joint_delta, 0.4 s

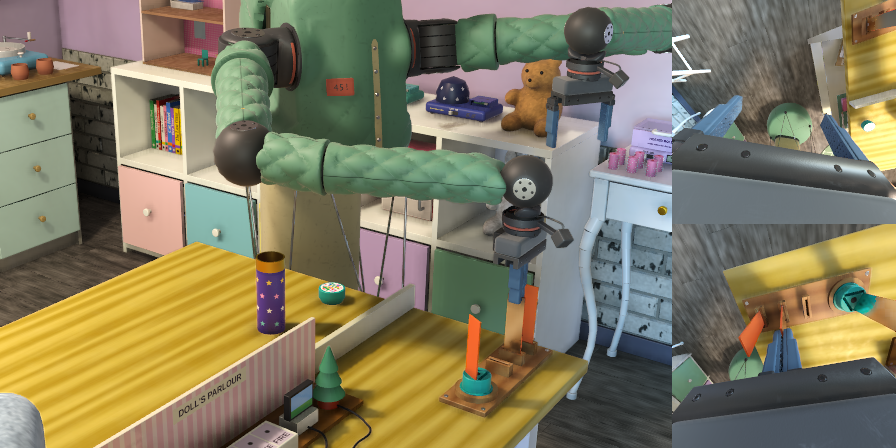R joints 84 23 -85 77 -97 91 -158, 918 -33 139, 0 0 -100, 52 -85 0, 1. L joints 103 52 -89 113 101 -97 62, 700 229 338, 0 0 -100, 0 -100 0, 110. Torso joints 595. Base. Camera 2237 -949 873, -86 37 -36, 39 92 1

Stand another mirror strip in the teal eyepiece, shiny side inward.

R513500506500509514509499 B500500500
